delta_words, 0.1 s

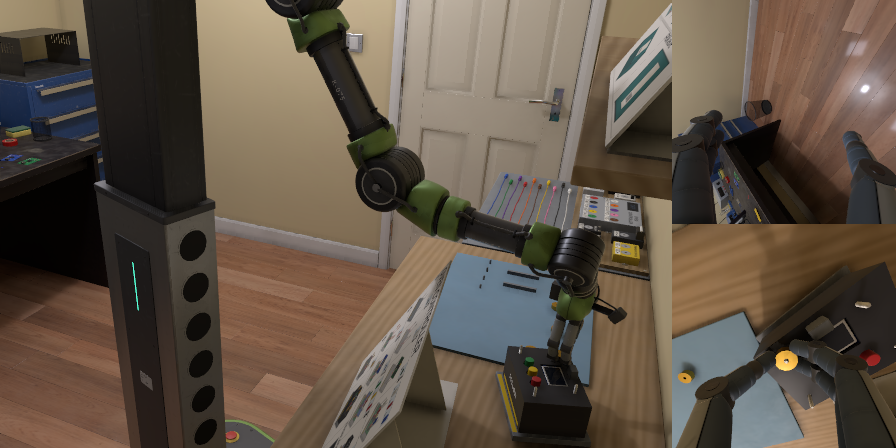R 444 672 949, -1 100 -1, -60 -1 -80, 15, tips 0 -16 144, 12 14 145, -12 18 146. L -613 702 1833, 5 74 67, -12 67 -73, 126, tips 0 75 145, 12 -74 147, -12 -74 147. Base. Camera 1620, 1 41 91, 100 -3 0

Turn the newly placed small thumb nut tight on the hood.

R right 0 cw 31 tipright 1 close 15t500507498i500496498m500491497 L right 0 tipaway 0
